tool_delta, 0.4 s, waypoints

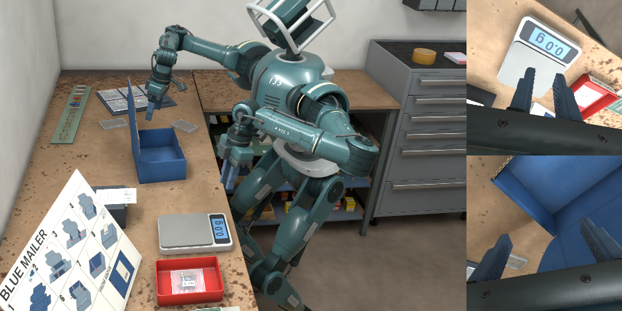R -233 751 1590, -22 98 2, -19 -2 -98, 88. L 30 741 1148, -18 98 -9, 46 0 -89, 24. Base. Camera 913, 3 50 87, 100 -6 0

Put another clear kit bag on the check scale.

R500500500500500500500 L500500500500500500500 B486449375
